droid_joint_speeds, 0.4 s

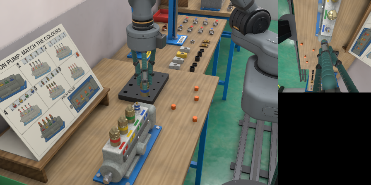R joints 44 -84 29 92 -19 69 -120, 470 139 973, 0 0 -100, 63 78 0, 26. Torso joints 749. Base. Camera 182 950 1512, 30 -78 -56, -94 -34 -3

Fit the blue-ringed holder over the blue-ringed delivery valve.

[-0.23, 0.08, 0.17, -0.37, -0.08, 0.24, -0.57, 0.86, 0.010, 0.000, 0.000, 0.000]
